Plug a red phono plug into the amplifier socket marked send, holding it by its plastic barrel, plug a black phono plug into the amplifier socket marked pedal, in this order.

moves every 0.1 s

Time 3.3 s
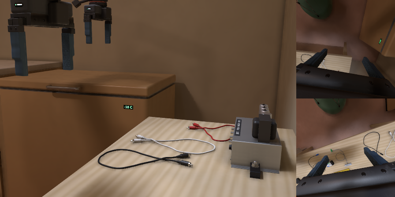C511 R454516393500600500542500591110e392476284 L457504531500600500542500591110e352421597

R498499500 L498498500
L499498500
L500499500500501500500
R499498499 L502500500500503499500
L504500500500505499500
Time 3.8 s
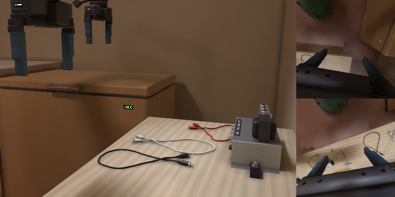C511 R454516393500600500542500591110e392476284 L458504531500600500544500590110e352422598

L506501501500507499500
L509502502500509499500
L511502502500511499500e519518508
L513503502500513499500e522522509
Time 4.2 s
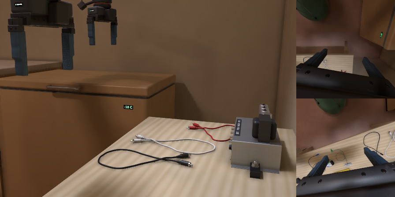C511 R454516392500600500542500591110e392476284 L462505532501600500555500583110e356426600

L515504502500515499500e523524509
L517505502500516499500e524525508
L519506502500518498500e525527508
L521508502500520498500e528530508
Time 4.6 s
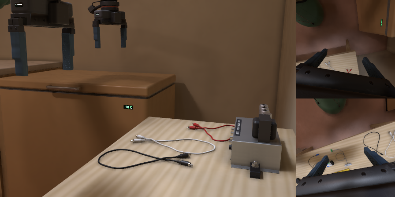C511 R454516393500600500542500591110e392476284 L469508533502600499573499569110e363435603

L523509501500521498500e530532507
L524510501500522498500e531534506
L525511500500523498500e532537505
L526512499501524498500e534539504
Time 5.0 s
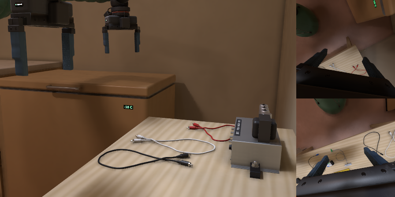C511 R454516393500600500542500591110e392476284 L480513534504600497591497542110e373448606

L527513498501525498500e535541502
L528514497501526498500e535543501
L529516496501527498500e536545499
L529516494502527498500e537544496
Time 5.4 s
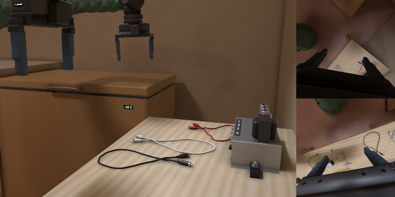C511 R454516393500600500542500591110e392476284 L492520533505600496600495506110e385463607

L529517493502527498500e538545493
L529518491502527498500e537544491
L529519489501528498500e537546489
L528520488502528498500e537547486
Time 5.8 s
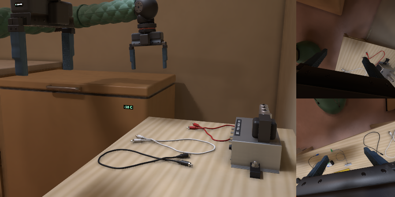C511 R454516392500600500542500591110e392476284 L505528530506600496594493466110e398479604

L528519486502528498500
L526520485502527499500
L525520483502527499500
L524519481502526499500
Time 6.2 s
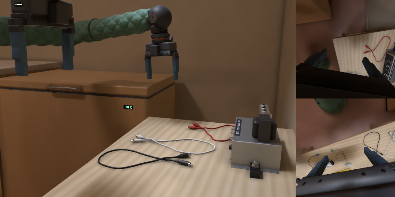C511 R454516392500600500542500591110e392476284 L517537524505600496573494432110e410495598

L523519480502526499500
L522519480502525499500
L520518479502524500500
L518517478502523500500
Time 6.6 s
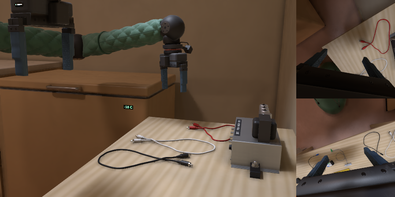C511 R454516393500600500542500591110e392476284 L527546516504600497544495410110e422509589

L516516478502522500500
L515515478501521500500
L514514479501520500500e523528472
L512512480501518500500e522526472
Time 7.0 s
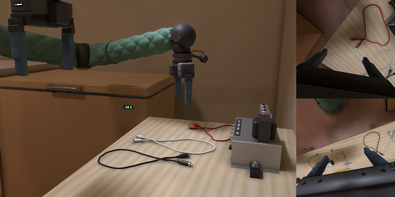C511 R454516392500600500542500591110e392476284 L534553507502600498514497401110e430518580

L510511480502517500500e520524473
L509510481502515501500e518521474
L507509483501514501500e516519476
L506507485500512500500e513517479
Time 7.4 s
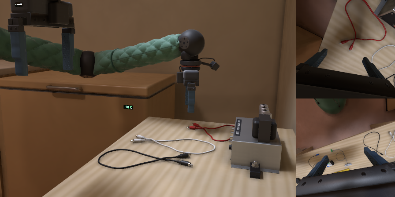C511 R454516392500600500542500591110e392476284 L538558499501600499492499400110e436526572

L504506487500510500500
L503504490501508500500
L502502491501506500500
L502501494500504500500
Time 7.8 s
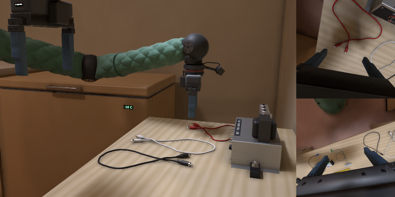C511 R454516393500600500542500591110e392476284 L540561494500600500479500402110e439529567

L501500497500503500500
hold
hold
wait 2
L498497499
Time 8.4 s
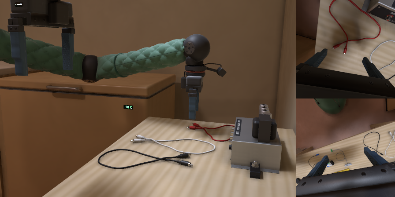C511 R454516393500600500542500591110e392476284 L541561494500600500477500403110e440529567

L498496499
L498496499
hold
L498497500
hold
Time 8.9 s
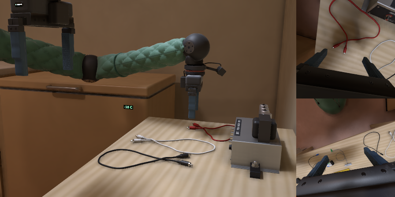C511 R454516393500600500542500591110e392476284 L540561494500600500477500403110e440529567

L499498500500500500460
L499498500500500500460
L499498500500500500460
L498498500500500500460
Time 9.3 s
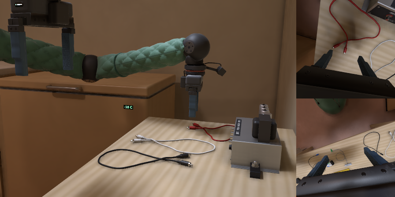C511 R454516393500600500542500591110e392476284 L541561494500600500477500403068e440529567

L498498499500500500460
L499498499500500500464
hold
hold
hold
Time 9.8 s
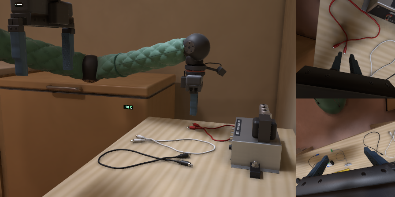C511 R454516392500600500542500591110e392476284 L541561494500600500477500403024e440529567

L499504500
L500513501500499499500
L500522501
L500527501500499500500
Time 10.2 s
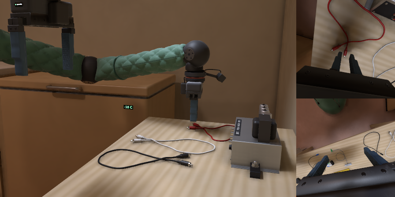C511 R454516392500600500542500591110e392476284 L541568494500600500478500403024e439530567

L500524500500499500500
L499515499
L498508499
L498504499
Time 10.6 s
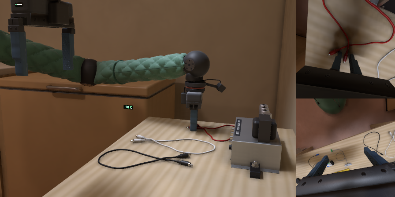C511 R454516393500600500542500591110e392476284 L541574494500600500478500402024e438533567

hold
hold
hold
L499500500500500500476
hold
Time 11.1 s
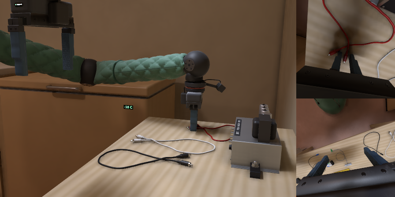C511 R454516392500600500542500591110e392476284 L541574494500600500478500402024e438533567

hold
hold
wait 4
L498498499
L498495499500498500500
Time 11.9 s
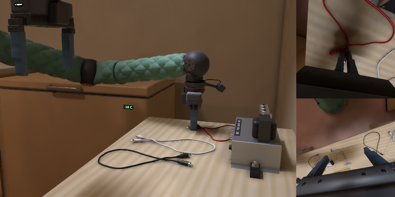C511 R454516393500600500542500591110e392476284 L541574494500600500479500402010e438533567

L499490499500488500500
L499485500500476500500
L499484499500470500500
L499484497500468500500
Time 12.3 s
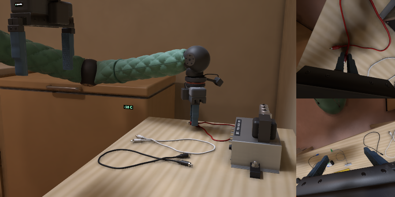C511 R454516392500600500542500591110e392476284 L541570494500600500513500401010e438533566

L500486495500467500500
L501487493501468500500
L501489491501467500500
L501491489500468500500
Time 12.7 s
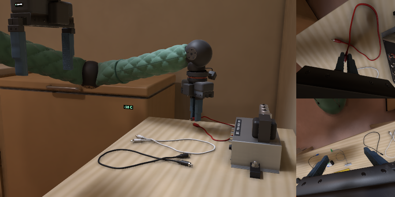C511 R454516392500600500542500591110e392476284 L542565490500600500556500417010e440535563

L502493488500467500500
L503494488500467500500e510502485
L502496487500467500500e510500486
L502496488500467499500
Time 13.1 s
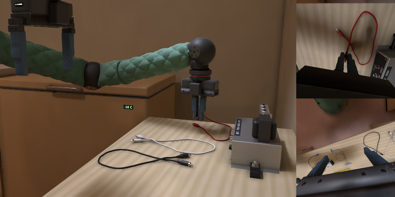C511 R454516393500600500542500591110e392476284 L544564486500600500588500452010e443536559

L502499487500468500500
L502499487500467500500e510500486
L502498487500468500500e510498487
L503496488500467499500e509503485
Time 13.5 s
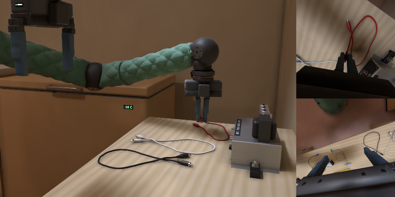C511 R454516392500600500542500591110e392476284 L545564480500600500600500497010e446536555

L502499487500467500500e509510480
L502499487500467500500e510503483
L503499487500468500500e510497486
L504498488500468500500e510500484
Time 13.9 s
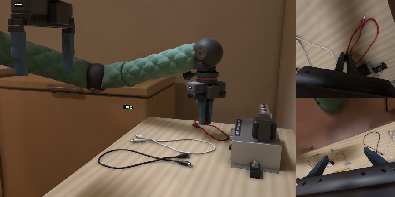C511 R454516393500600500542500591110e392476284 L547564475500600500590500543010e448536551

L504498488500468500500
L504499488500467500500
L505500489500467500500
L506501490500468499500e509503482
